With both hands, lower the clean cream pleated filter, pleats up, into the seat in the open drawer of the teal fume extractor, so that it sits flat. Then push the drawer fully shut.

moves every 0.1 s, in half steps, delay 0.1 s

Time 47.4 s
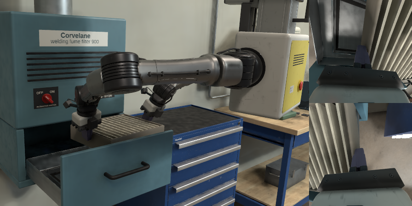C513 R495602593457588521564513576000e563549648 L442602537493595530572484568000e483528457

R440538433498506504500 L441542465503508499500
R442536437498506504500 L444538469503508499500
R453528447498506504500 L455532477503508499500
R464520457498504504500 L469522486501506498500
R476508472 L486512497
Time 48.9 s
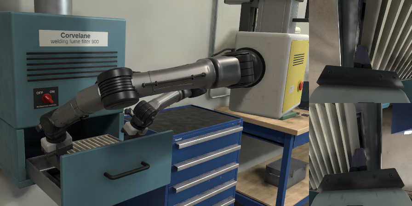C513 R479622576459588525570513570000e553560621 L421623525496595531577483561000e480540467

R492534494 L506538514
R493524492 L507528513502502496500
R494518490 L508522511
R491516491 L508520511
R491516491 L508518511
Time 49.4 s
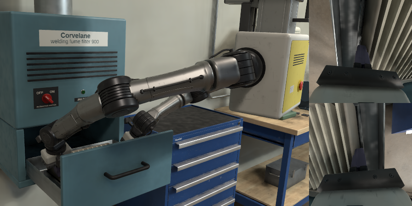C513 R478632577459588525571513569000e555565617 L421633526496595531578483561000e480546471

R493514492 L507518513
R493512492 L508518511
R493506492 L508510511
L511508510
hold
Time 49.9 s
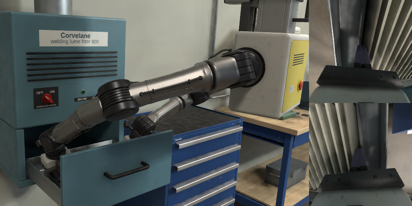C513 R478635577459588525571513569000e555567615 L420636526496595532578483561000e480549473

hold
R507496499 L498500499
R519482507 L489488490
R515450514 L486452488
R506422510e492454538 L489418490502498501500e499448468
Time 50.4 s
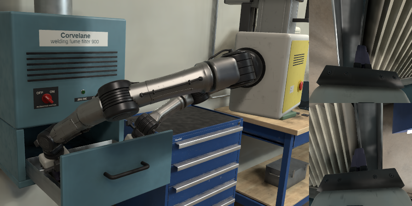C513 R481633577458587525570514570000e556567619 L419634525498595532578482560000e480549474

R501424503 L499406488510490498500e503442450
R500440500 L513410484517480493500
R503452499 L532416473521476490500
R500454500 L543414464524476492500
R500456500 L551416454523476494500
